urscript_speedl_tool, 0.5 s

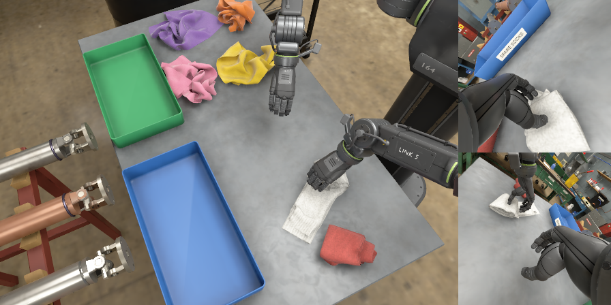R 133 756 564, 0 100 0, -12 0 -99, 40, tips 13 13 104, 17 66 105, 4 66 106, -10 66 102, -23 68 92. L 228 825 375, 13 99 5, 91 -14 39, 40, tips 13 -13 104, 17 -66 105, 4 -66 105, -10 -66 102, -23 -68 92. Base. Camera 1679, -3 88 48, 100 3 0

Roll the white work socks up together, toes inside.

speedl(in_tool([0.000, 0.000, 0.000, 0.00, 0.00, 0.00]), a=5) # right
rq_move(129) # right
set_thumb([0.000, 0.000, 0.000]) # right
set_index([0.000, 0.000, 0.000]) # right
set_middle([0.000, 0.000, 0.000]) # right
set_ring([0.000, 0.000, 0.000]) # right
set_little([0.000, 0.000, 0.000]) # right
speedl(in_tool([0.000, 0.000, 0.002, 0.01, -0.01, 0.00]), a=5) # left
rq_move(159) # left
set_thumb([0.000, -0.009, 0.000]) # left
set_index([0.000, 0.009, 0.000]) # left
set_middle([0.000, 0.007, 0.000]) # left
set_ring([0.000, 0.010, 0.000]) # left
set_little([0.000, 0.005, 0.000]) # left
set_base([0.000, 0.000, 0.000])
